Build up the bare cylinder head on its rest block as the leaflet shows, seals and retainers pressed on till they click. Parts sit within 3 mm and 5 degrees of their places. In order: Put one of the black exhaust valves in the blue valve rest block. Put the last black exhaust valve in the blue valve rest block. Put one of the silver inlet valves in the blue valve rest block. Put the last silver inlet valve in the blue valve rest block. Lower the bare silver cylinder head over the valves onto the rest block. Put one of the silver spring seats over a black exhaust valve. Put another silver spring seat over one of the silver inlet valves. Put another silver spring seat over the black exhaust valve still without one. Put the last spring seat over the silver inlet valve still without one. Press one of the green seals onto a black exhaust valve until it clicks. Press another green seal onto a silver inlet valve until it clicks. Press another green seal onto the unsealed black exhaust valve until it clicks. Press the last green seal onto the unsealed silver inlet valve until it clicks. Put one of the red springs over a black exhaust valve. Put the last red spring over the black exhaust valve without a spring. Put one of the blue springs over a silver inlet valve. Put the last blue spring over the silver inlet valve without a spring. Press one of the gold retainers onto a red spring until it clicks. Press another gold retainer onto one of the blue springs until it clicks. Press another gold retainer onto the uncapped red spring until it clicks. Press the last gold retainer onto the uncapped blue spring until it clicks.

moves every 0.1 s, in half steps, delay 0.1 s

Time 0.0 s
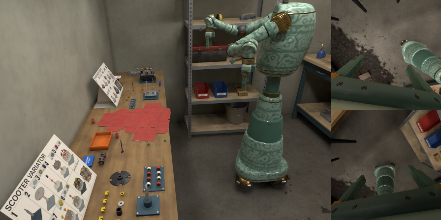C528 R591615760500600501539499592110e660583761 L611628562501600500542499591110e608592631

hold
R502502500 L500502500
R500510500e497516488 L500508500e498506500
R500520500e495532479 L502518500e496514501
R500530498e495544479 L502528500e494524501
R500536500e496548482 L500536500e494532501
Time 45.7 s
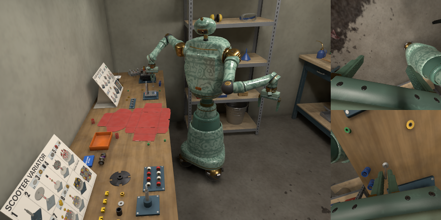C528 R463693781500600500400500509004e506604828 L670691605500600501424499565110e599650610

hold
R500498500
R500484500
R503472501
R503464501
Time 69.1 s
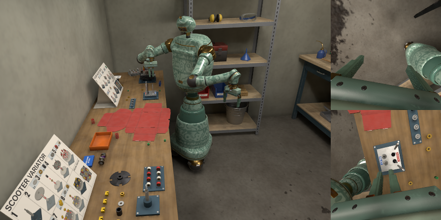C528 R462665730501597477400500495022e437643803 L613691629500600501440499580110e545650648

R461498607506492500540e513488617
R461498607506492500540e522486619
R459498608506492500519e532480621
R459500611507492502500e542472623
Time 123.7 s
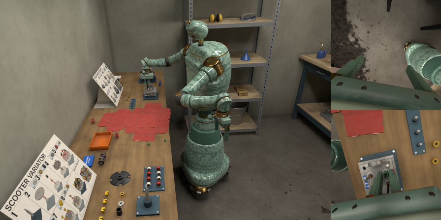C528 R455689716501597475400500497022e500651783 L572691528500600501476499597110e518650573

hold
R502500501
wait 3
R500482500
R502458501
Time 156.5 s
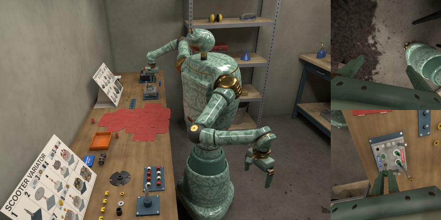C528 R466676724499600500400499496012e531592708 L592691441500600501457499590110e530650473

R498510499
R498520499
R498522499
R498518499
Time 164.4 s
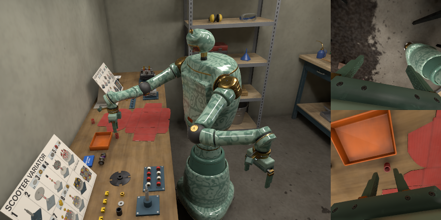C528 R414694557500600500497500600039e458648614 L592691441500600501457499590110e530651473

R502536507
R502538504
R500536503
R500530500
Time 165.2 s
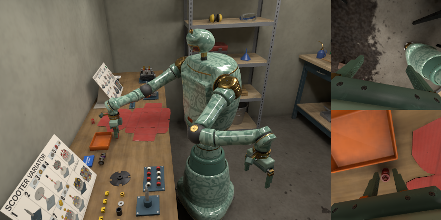C528 R414705559500600500497500600035e460652614 L592691441500600501457499590110e530651473

hold
hold
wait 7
R504480505500498500500
R506458515500496500500
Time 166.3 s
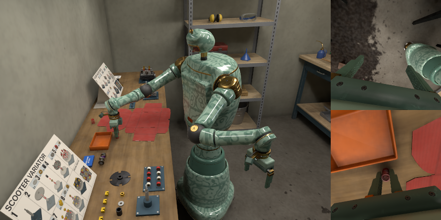C528 R414705559500600500497500600020e460652614 L592691441500600501457499590110e530651473

R510444543500488500500
R519440572500480500500
R523444592500476500500
R525452599501474498500
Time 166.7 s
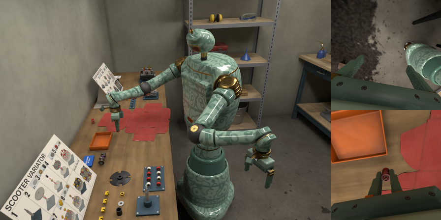C528 R416694567499600500488500599020e457652625 L592691441500600501457499590110e530651473

R529462605502472497500
R529472607502470497500
R528476612501470498500
R527478611501470498500e526490602
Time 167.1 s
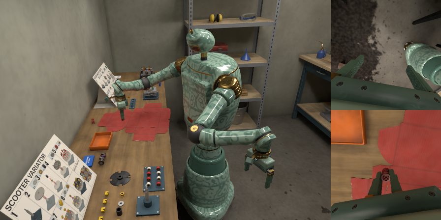C528 R421686588499600500469500595020e457650648 L592691441500600501457499590110e530651473

R528478609501470498500e534488598
R528478609501470498500e538480596
R527476611501472498500e544474598
R527478611501470498500e549470595
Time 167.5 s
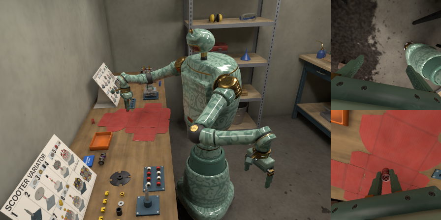C528 R428681613499600500447500585020e466646674 L592691441500600501457499590110e530651473

R527478611501470498500e555466589
R528478609500470500500
R528478606502472501500
R527478603503474500500
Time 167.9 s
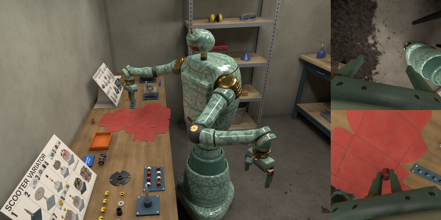C528 R433677633500600499432500574020e476640688 L592691441500600501457499590110e530651473

R522482584501478498500e560346570
R514484561500480500500e544302538
R508484549500482503500e534326508
R508486549500486503500
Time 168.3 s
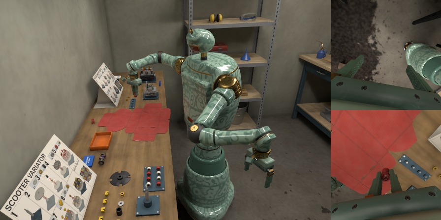C528 R438673651500600500420500560020e489604702 L592691441500600501457499590110e530651473

R513486565500484500500
R519480587500478500500
R526476605502472501500
R528476609502470501500
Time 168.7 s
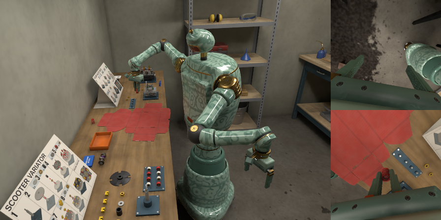C528 R441669666500600500412500548020e501589703 L592691441500600501457499590110e530651473

R527476611503470500500
R527478611503470500500
R528480609503470500500
R528482609503470500500
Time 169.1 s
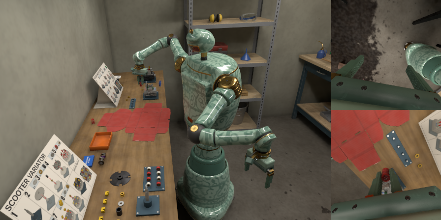C528 R446665686499600500405499531020e512585704 L592691441500600501457499590110e530651473

R526484608503470500500
R527488611503470500500
R524502604501472498500
R523524592503474500500
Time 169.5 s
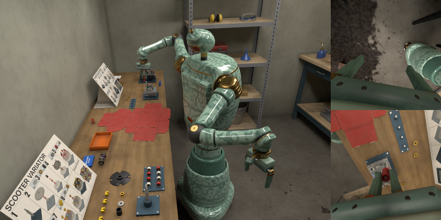C528 R453662712500600500400500508020e522587707 L592691441500600501457499590110e530651473

R515550569502480501500
R506572535502490501500
R500576510e487536510
R498566499
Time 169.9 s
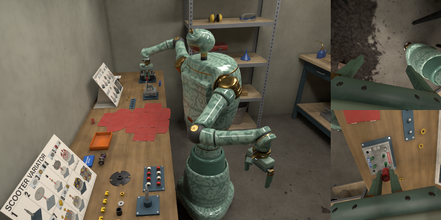C528 R456673724500600500400500497020e522595709 L592691441500600501457499590110e530651473

R500542497
hold
R500502500
hold
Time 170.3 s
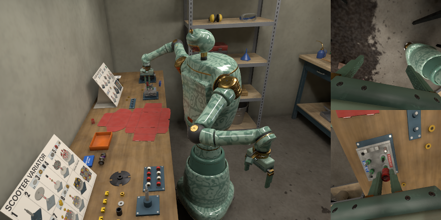C528 R455681724500600500400500496020e521597710 L592691441500600501457499590110e530651473

R500500500
hold
R501500498
R501506498
R500514497
R500520497
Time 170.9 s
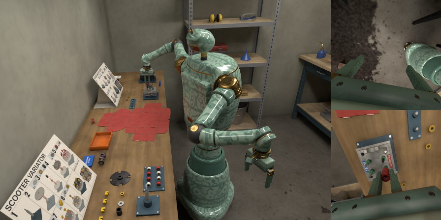C528 R456682724500600500400500496020e520597710 L592691441500600501457499590110e530651473

R500520500
R500522500
R500520500
R500514500
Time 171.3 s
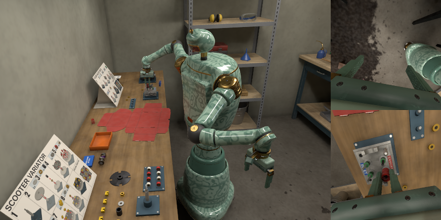C528 R455686724500600500400500496020e519599710 L592691441500600501457499590110e530651473

hold
hold
hold
R500500500500500500510
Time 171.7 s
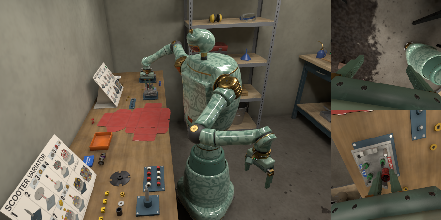C528 R455687723500600500400500496020e518599710 L592691441500600501457499590110e530651473

R500500500500500500507
hold
hold
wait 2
R502478501
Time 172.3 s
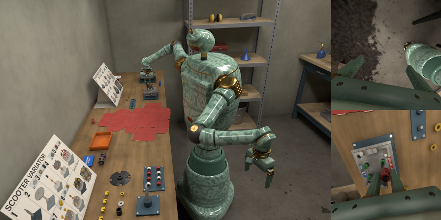C528 R455688723500600500400500496027e518599710 L592691441500600501457499590110e530651473

R502454501
R503424500
R498406493498502499500
R483424472497512500500
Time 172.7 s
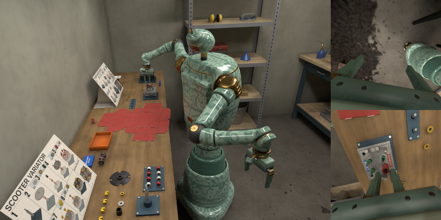C528 R455676723499600500400499497027e521596709 L592691441500600501457499590110e530651473

R467460447496524499512
R455488431493534500500
R450500424492538501500
R448506423492538501500
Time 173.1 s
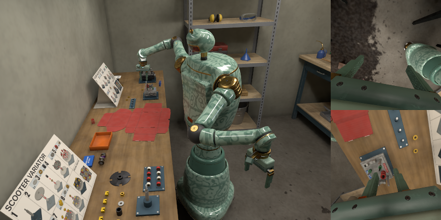C528 R448668712499600497401500515039e518591708 L592691441500600501457499590110e530651473

R448512420492538501500e457516497
R446518422492538504500
R446522422494540505500
R448524423494540505500
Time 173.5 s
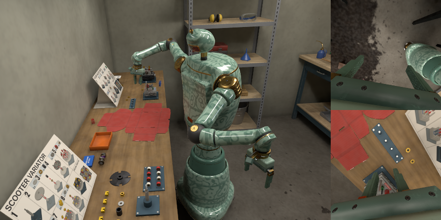C528 R435672694495600493411499545039e506595707 L592691441500600501457499590110e530651473

R448526423495538506500
R446526422494538508500
R448524423494538505500
R448524426494538505500
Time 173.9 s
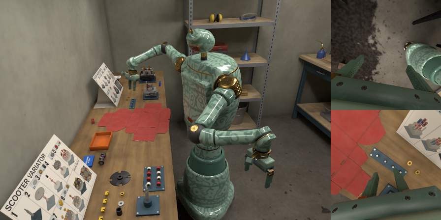C528 R424677678489599492427497568039e496603705 L592691441500600501457499590110e530651473

R445526423494540505500
R447524425495540506500
R448524426495538506500
R448524426495538506500
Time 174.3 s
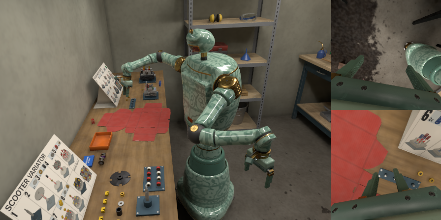C528 R414682664484598493446497584039e488616702 L592691441500600501457499590110e530651473

R448524423494540505500
R447524425494538505500e448566446
R450524427495536506500
R461518443496530505500
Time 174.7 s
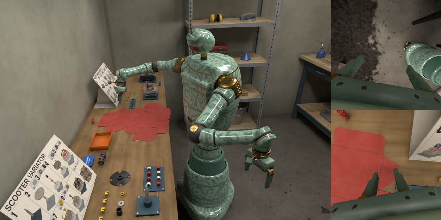C528 R402688647478597495474499597039e474635689 L592691441500600501457499590110e530651473

R473514459498522503500
R486506482
hold
hold
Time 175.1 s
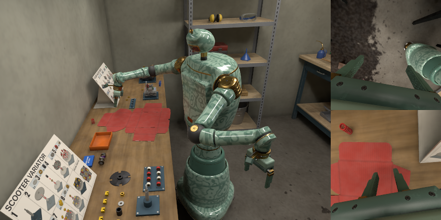C528 R398690641476597496484500599039e471639684 L592691441500600501457499590110e530651473

hold
hold
B500500501
B497497509
B493491523
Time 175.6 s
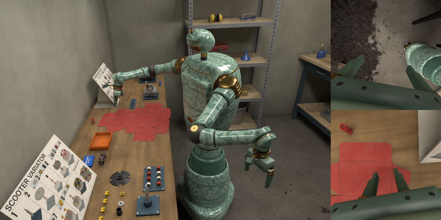C528 R398690641476597496483500599039e471639684 L593691441500600501457499590110e530651473

B489483540
B485478553
B482473564
B481471570
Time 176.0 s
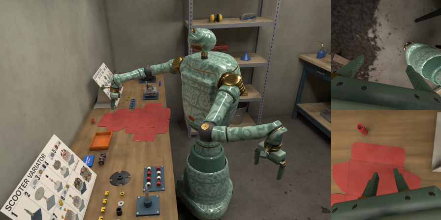C528 R393690626477597493469500595039e458639679 L615691457500600501444499583110e549651480

B481471571
B481473568
B483476559
B487481548
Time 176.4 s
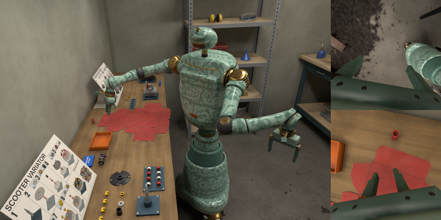C528 R390690607478597489453500588039e447639672 L639691480500600501430499572110e567651489

B491486534
B495493516
hold
hold
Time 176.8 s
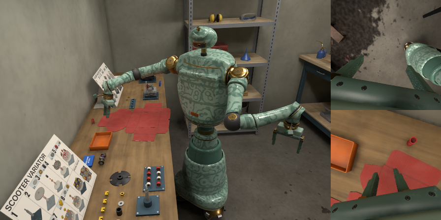C528 R390690599479597487446500584039e440639667 L648691492500600501425499566110e578651497

hold
hold
hold
R488500507
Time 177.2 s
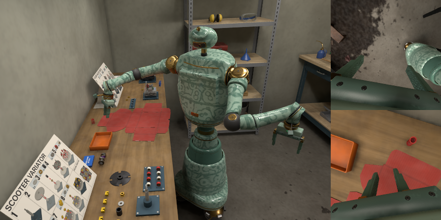C528 R390690599479597487446500584039e440639667 L648691492500600501425499566110e578651497

R470500512
R449498520
R431500528
R424500532
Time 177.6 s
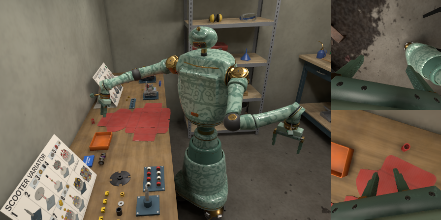C528 R382690602480597487446500584039e439639666 L648691492500600501425499566110e578651497

R424500532499502503500
R439498526
R459498516
R480498509
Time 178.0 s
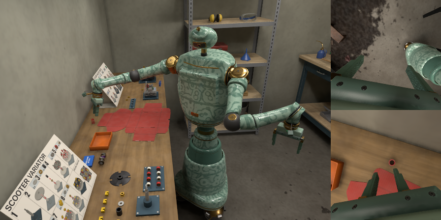C528 R367691608479597486446500584039e437639658 L648691492500600501425499566110e578651497

hold
hold
R500500500500500500500
R500500500
hold
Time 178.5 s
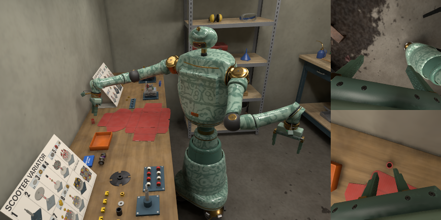C528 R366691608479597487446500584039e437639657 L648691492500600501425499566110e578651497

R498500501500500500496
R490514503
R481532504
R477544504
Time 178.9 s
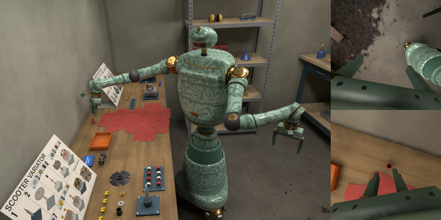C528 R366692609479597487446500584035e437640656 L648691492500600501425499566110e578651497

R479546503
R488542502
R497536502501500502500
R501522502
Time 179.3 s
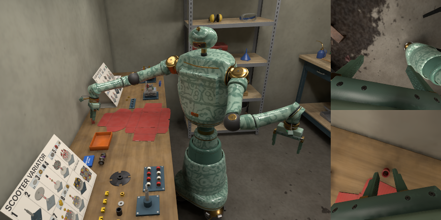C528 R362702609480597486446501584035e437643649 L648691492500600501425499566110e578651497

hold
hold
R500498500500500500466
hold
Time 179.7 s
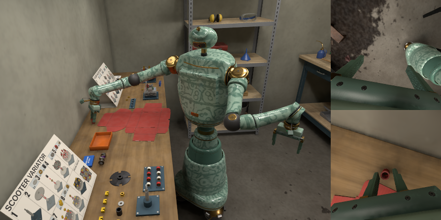C528 R362704609479597487446500584035e438643649 L648691492500600501425499566110e578651497

hold
hold
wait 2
R503482501500498500500
R509462504500494500500
